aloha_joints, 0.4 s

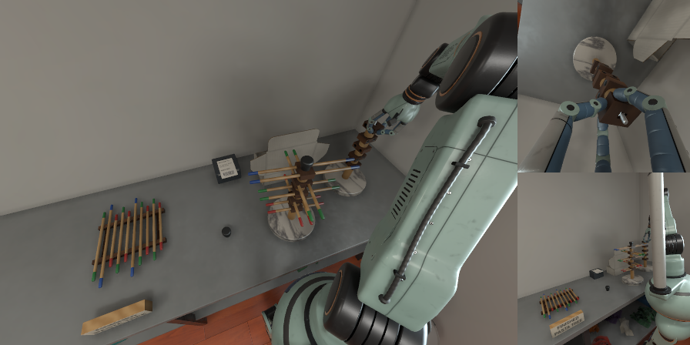R joints 53 27 84 16 60 -57, 392 -433 329, 23 0 -97, 97 -5 23, 23, tips 0 -3 143, 24 11 146, -27 13 146. Torso joints 319. Base. Head -22 50. Camera 39 181 766, 59 -24 -77, -38 -93 0
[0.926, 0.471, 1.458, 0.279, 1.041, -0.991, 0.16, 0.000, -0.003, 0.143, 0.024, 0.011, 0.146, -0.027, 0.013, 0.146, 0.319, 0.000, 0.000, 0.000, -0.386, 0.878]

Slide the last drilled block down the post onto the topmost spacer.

[0.922, 0.470, 1.464, 0.271, 1.030, -0.987, 0.06, 0.000, 0.011, 0.134, -0.005, -0.002, 0.131, 0.001, 0.001, 0.132, 0.319, 0.000, 0.000, 0.000, -0.385, 0.878]
